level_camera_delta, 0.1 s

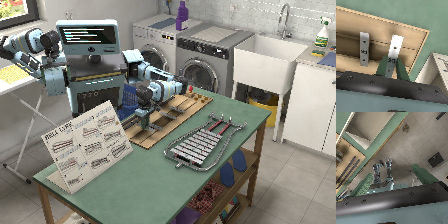R -560 759 1590, 0 100 0, -93 0 -36, 110. L -125 1072 1633, -1 100 -1, -60 -1 -80, 24. Base. Camera 1145, 0 51 86, 100 0 0

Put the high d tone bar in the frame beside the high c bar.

R500500500 L543485502500500500476
